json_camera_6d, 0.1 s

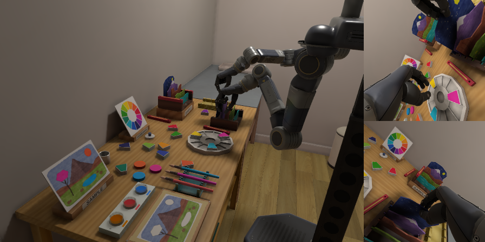R 212 -161 1472, -10 89 44, -95 -23 23, 0, tips 15 40 124, 23 53 125, 6 53 125, -10 43 56, -22 42 51. L 193 -51 1281, -32 94 14, 81 35 -47, 12, tips 15 -33 125, 23 -60 126, 6 -61 125, -10 -40 66, -22 -39 60. Base. Camera 621, 4 -91 -41
{"right": {"position": [0.212, -0.161, 1.472], "rotation": [-0.309, 0.396, -0.865, -0.946, -0.226, 0.234], "gripper": 0.000, "thumb": [0.015, 0.040, 0.124], "index": [0.023, 0.053, 0.125], "middle": [0.006, 0.053, 0.125], "ring": [-0.010, 0.043, 0.056], "little": [-0.022, 0.042, 0.051]}, "left": {"position": [0.193, -0.051, 1.281], "rotation": [0.493, 0.042, 0.869, 0.808, 0.350, -0.475], "gripper": 0.012, "thumb": [0.015, -0.033, 0.125], "index": [0.023, -0.060, 0.126], "middle": [0.006, -0.061, 0.125], "ring": [-0.010, -0.040, 0.066], "little": [-0.022, -0.039, 0.060]}, "base": [0.000, 0.000, 0.000]}

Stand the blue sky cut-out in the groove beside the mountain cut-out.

{"right": {"position": [0.212, -0.160, 1.474], "rotation": [-0.310, 0.387, -0.869, -0.944, -0.232, 0.234], "gripper": 0.000, "thumb": [0.015, 0.054, 0.119], "index": [0.022, 0.047, 0.122], "middle": [0.006, 0.045, 0.122], "ring": [-0.010, 0.043, 0.056], "little": [-0.022, 0.042, 0.051]}, "left": {"position": [0.193, -0.051, 1.281], "rotation": [0.493, 0.042, 0.869, 0.808, 0.349, -0.475], "gripper": 0.012, "thumb": [0.015, -0.033, 0.125], "index": [0.023, -0.060, 0.126], "middle": [0.006, -0.061, 0.125], "ring": [-0.010, -0.040, 0.066], "little": [-0.021, -0.039, 0.059]}, "base": [0.000, 0.000, 0.000]}
